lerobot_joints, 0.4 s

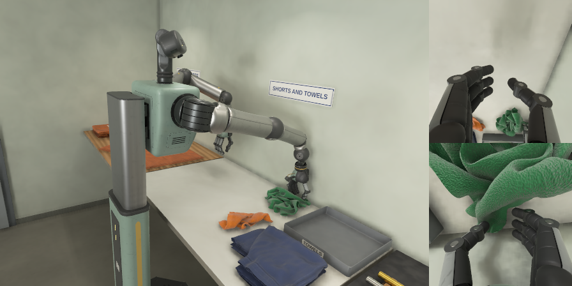R joints 80 10 -113 30 -62 12 29, 718 -232 46, 12 -1 -99, 5 100 -1, 40, tips 0 -29 145, 23 29 147, 0 28 147, -23 29 147. L joints 108 35 -119 104 -69 9 -23, 524 197 192, 1 1 -100, 100 0 1, 25, tips 0 23 145, 23 -21 146, 0 -20 147, -23 -21 147. Torso joints 806. Base. Camera -425 -1058 722, 55 78 -30, 83 -56 5
{"right_j1.pos": 79.8, "right_j2.pos": 10.5, "right_j3.pos": -112.8, "right_j4.pos": 30.4, "right_j5.pos": -62.1, "right_j6.pos": 11.7, "right_j7.pos": 29.4, "right_grip.pos": 32, "right_thumb_x.pos": 0.0, "right_thumb_y.pos": -29.3, "right_thumb_z.pos": 145.0, "right_index_x.pos": 23.0, "right_index_y.pos": 28.6, "right_index_z.pos": 146.5, "right_middle_x.pos": 0.0, "right_middle_y.pos": 28.4, "right_middle_z.pos": 146.8, "right_ring_x.pos": -23.0, "right_ring_y.pos": 28.7, "right_ring_z.pos": 146.7, "left_j1.pos": 108.3, "left_j2.pos": 34.9, "left_j3.pos": -119.4, "left_j4.pos": 104.5, "left_j5.pos": -68.5, "left_j6.pos": 8.9, "left_j7.pos": -22.7, "left_grip.pos": 20, "left_thumb_x.pos": 0.0, "left_thumb_y.pos": 22.5, "left_thumb_z.pos": 145.2, "left_index_x.pos": 23.0, "left_index_y.pos": -20.9, "left_index_z.pos": 146.5, "left_middle_x.pos": 0.0, "left_middle_y.pos": -20.4, "left_middle_z.pos": 146.6, "left_ring_x.pos": -23.0, "left_ring_y.pos": -20.7, "left_ring_z.pos": 146.9, "t1.pos": 806.2, "forward.pos": 0.0, "left.pos": 0.0, "turn_left.pos": 0.0}

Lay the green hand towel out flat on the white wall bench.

{"right_j1.pos": 78.0, "right_j2.pos": 6.8, "right_j3.pos": -115.5, "right_j4.pos": 23.1, "right_j5.pos": -61.2, "right_j6.pos": 15.5, "right_j7.pos": 28.4, "right_grip.pos": 32, "right_thumb_x.pos": 0.0, "right_thumb_y.pos": -30.0, "right_thumb_z.pos": 145.2, "right_index_x.pos": 23.0, "right_index_y.pos": 27.8, "right_index_z.pos": 146.5, "right_middle_x.pos": 0.0, "right_middle_y.pos": 28.0, "right_middle_z.pos": 146.9, "right_ring_x.pos": -23.0, "right_ring_y.pos": 28.2, "right_ring_z.pos": 146.7, "left_j1.pos": 108.3, "left_j2.pos": 34.9, "left_j3.pos": -119.4, "left_j4.pos": 104.5, "left_j5.pos": -68.5, "left_j6.pos": 9.0, "left_j7.pos": -22.7, "left_grip.pos": 20, "left_thumb_x.pos": 0.0, "left_thumb_y.pos": 22.5, "left_thumb_z.pos": 145.5, "left_index_x.pos": 23.0, "left_index_y.pos": -20.6, "left_index_z.pos": 146.8, "left_middle_x.pos": 0.0, "left_middle_y.pos": -20.8, "left_middle_z.pos": 146.7, "left_ring_x.pos": -23.0, "left_ring_y.pos": -21.5, "left_ring_z.pos": 147.2, "t1.pos": 806.2, "forward.pos": -0.1, "left.pos": -0.2, "turn_left.pos": 0.0}
